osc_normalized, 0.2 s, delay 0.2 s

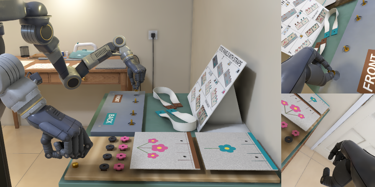R 373 -437 127, 0 0 -100, 100 0 0, 12, tips 17 27 106, 18 66 108, 6 43 74, -10 40 66, -22 39 60. L 479 372 63, 3 -4 -100, -76 65 -5, 0, tips 15 -38 124, 16 -55 125, 6 -45 65, -10 -42 58, -22 -41 52. Base. Camera 567 -1020 473, -5 95 -30, 100 4 -1

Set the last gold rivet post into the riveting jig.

[0.000, 0.000, 0.000, 0.000, 0.000, 0.000, 0.74, 0.000, 0.000, 0.000, 0.000, 0.000, 0.000, 0.000, 0.000, 0.000, 0.000, 0.000, 0.000, 0.000, 0.000, 0.000, -0.001, 0.003, -0.005, 0.000, 0.000, 0.000, 1.00, -0.004, 0.033, 0.012, -0.004, -0.028, 0.015, 0.000, 0.000, 0.000, 0.000, 0.000, 0.000, 0.000, 0.000, 0.000, 0.000, 0.000, 0.000]
